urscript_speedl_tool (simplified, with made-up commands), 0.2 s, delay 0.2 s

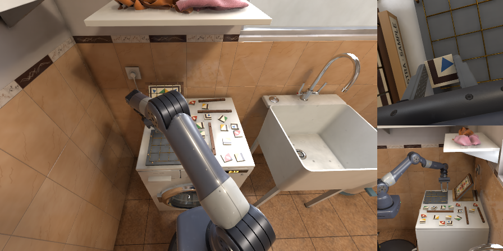R -154 646 558, 38 92 4, 10 0 -99, 44. Base. Camera 711, 0 75 66, 100 0 0

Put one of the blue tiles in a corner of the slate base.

speedl(in_tool([-0.006, 0.004, 0.004, 0.00, 0.00, 0.00]), a=5)
rq_move(164)
set_base([0.000, 0.000, 0.00])
